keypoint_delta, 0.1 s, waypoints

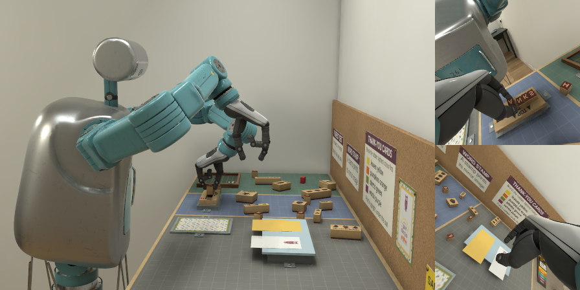R 84 211 1164, 0 100 0, 99 0 -11, 17, tips 15 24 124, 16 69 126, 6 44 74. L -26 366 1483, 3 97 26, 100 -2 -6, 7, tips 15 -31 124, 15 -61 126, 7 -45 63. Base. Camera 1276, 0 16 99, 100 0 0

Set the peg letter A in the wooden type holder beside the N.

R499500501497501500506500499t500500500i500500500m501500499 L500507500493500500507500499t501491498i501510497m500500500 B500500500
